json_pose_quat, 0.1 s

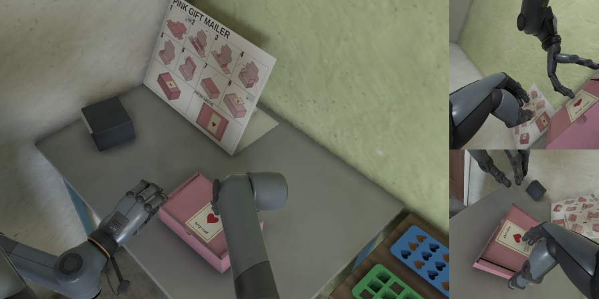R 548 -84 98, 3 -10 -99, 11 99 -10, 83, tips 17 -3 124, 28 96 125, 6 97 125, -17 96 121. L 429 34 160, 80 29 -52, -56 6 -83, 16, tips 17 -30 123, 25 -63 124, 6 -63 124, -14 -63 120. Base. Camera 137 -507 1024, 44 48 -75, 74 -68 0
{"right": {"position": [0.548, -0.084, 0.098], "rotation": [0.017, 0.054, 0.997, -0.049], "gripper": 0.083, "thumb": [0.017, -0.003, 0.124], "index": [0.028, 0.096, 0.125], "middle": [0.006, 0.097, 0.125], "ring": [-0.017, 0.096, 0.121]}, "left": {"position": [0.429, 0.034, 0.160], "rotation": [0.431, -0.647, 0.586, -0.229], "gripper": 0.016, "thumb": [0.017, -0.030, 0.123], "index": [0.025, -0.063, 0.124], "middle": [0.006, -0.063, 0.124], "ring": [-0.014, -0.063, 0.120]}, "base": [0.000, 0.000, 0.000]}

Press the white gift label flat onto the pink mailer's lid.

{"right": {"position": [0.532, -0.085, 0.087], "rotation": [0.006, 0.055, 0.997, -0.051]}, "left": {"position": [0.429, 0.034, 0.159], "gripper": 0.015}}
